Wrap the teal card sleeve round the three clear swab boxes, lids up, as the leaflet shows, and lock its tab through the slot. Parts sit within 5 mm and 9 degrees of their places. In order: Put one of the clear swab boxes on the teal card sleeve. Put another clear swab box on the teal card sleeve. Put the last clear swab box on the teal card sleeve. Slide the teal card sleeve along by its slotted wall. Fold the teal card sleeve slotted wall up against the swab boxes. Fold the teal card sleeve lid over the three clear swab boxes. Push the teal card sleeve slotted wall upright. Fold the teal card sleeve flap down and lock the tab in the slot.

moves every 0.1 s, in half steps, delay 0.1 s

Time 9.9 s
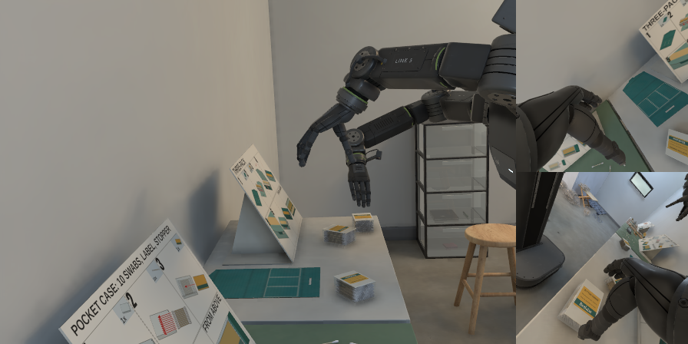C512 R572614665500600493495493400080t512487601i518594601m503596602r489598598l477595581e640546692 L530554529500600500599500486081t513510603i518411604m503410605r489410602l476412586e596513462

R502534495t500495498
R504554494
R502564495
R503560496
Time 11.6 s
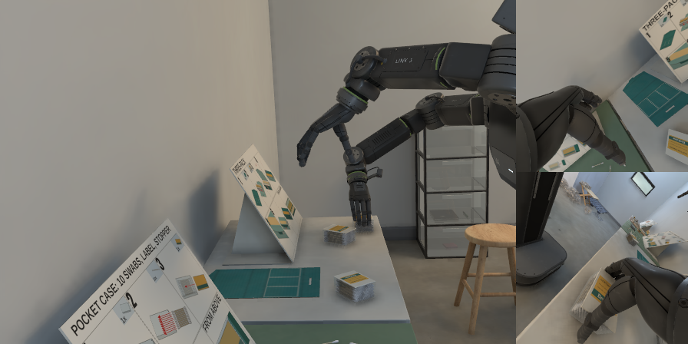C512 R572628664500600493495493400080t513485601i517589604m503584605r489584602l476583588e635551691 L530554529500600500599500486081t513510603i518411604m503410605r489410602l476412586e596513462

Rt499521506i500485503m500496500r500498501
Rt499520504m500495500r500497501l500499501
Rt499516503m500494500r500496501l500498501
Ri500488502r500497500
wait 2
R501468497t498514503r500496501
R495438489500504500500e516476506
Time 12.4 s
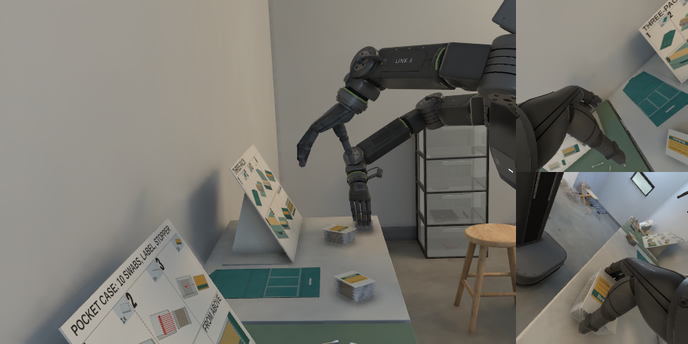C512 R572628664500600493495493400079t513492604i517584605m503583605r489583602l476582589e636551691 L530554528500600500599500486081t513510603i518411604m503410605r489410602l476412586e596513462

R472426455501520502500e506470504
R445438415500538500500t499517504i500491502r501498500e483472497
R422458380500554500500e461478487
R409474364498564501500e439482478
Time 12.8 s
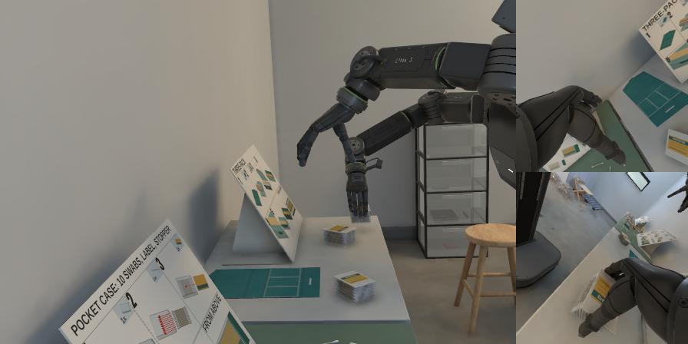C512 R567618656499600494482494402080t512489603i517585605m503583605r490584602l476582589e635546691 L531554529500600500599500486081t513510603i518411604m503410605r489410602l476412586e596513462

R405484359498568501500e426472470
R405488359497568504500e406462456
R408488360497566504500e396458443
R411490363497564504500e379432416
